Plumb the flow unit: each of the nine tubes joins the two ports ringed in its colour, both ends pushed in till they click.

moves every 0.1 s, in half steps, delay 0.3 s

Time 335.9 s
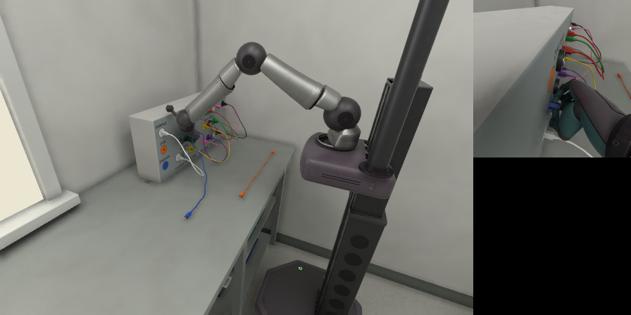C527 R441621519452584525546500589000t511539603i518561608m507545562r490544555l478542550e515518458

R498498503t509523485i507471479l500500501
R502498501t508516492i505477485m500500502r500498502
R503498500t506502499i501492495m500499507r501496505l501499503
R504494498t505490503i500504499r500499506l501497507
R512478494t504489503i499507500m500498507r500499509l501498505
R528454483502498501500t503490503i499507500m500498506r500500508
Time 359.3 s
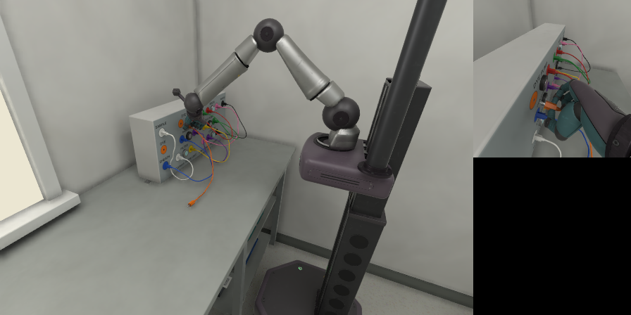C527 R449602516451584525545499589003t518535606i518558607m506546560r490544554l477543550e529502468

R487498508m500500501r500500501l501499501
R490500507
R491500506
R494498505
R493496502
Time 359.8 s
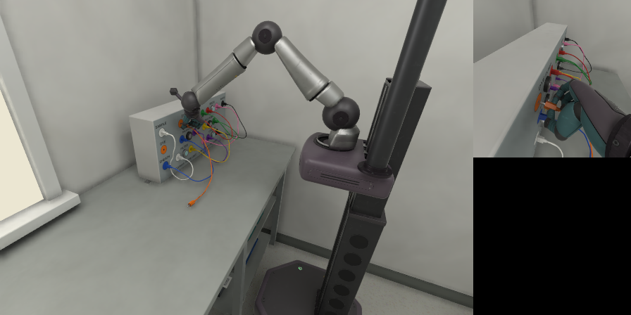C527 R447602518453585524545499589003t519534606i518558607m506545562r490543555l478542550e528503470

R493492502t502513493i503487492
R492490501t502516491i503484490
R492486501t503519489i504482488
R489484502t504521487i505479486
R484482501t504524484i505477483
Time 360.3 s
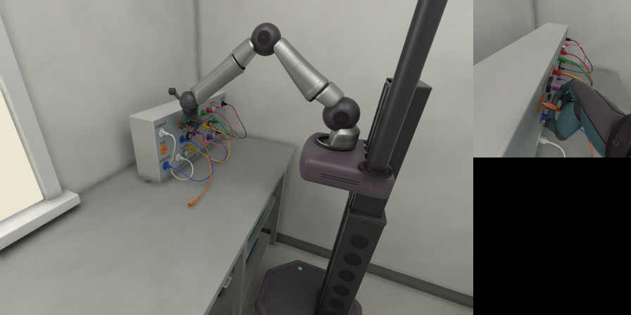C527 R445602518453585524545499589002t518534605i518558607m506545563r490543556l478542551e527504470

R480480503t505526482i506475481
R476480502
R475484504i506475480
R471488506t506527481i507472479
R464494508
